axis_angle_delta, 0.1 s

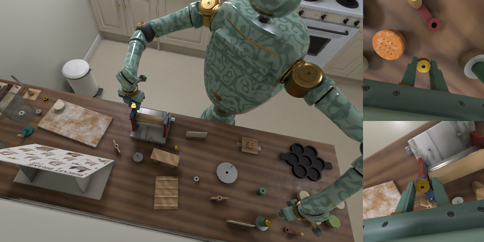R 491 -227 171, 0 0 -100, -45 89 0, 33. L 242 595 49, 0 0 -100, 90 -43 0, 24. Base. Camera 709 300 1014, -36 -33 -87, -76 64 8

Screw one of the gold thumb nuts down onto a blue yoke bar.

right position: -0.1 0.0 0.0; rotation: 0.00 0.00 1.00 27.0
left position: 0.0 0.0 0.0; rotation: 0.33 -0.32 0.89 0.1; gripper: 0.0
base: 0.0 0.0 0.0
